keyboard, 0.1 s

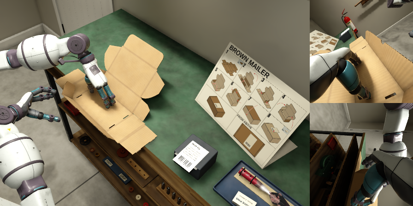R -435 968 887, 79 51 34, -36 -7 93, 119, tips 22 -14 151, 30 130 154, 5 130 155. L -254 1004 975, 2 100 -1, -70 2 72, 106, tips 21 5 153, 30 -121 155, 6 -121 155. Base. Camera 1866, -1 73 68, 100 1 0

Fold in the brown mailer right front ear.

R> d10 r5 s22 i1 e1 j7 L> z2
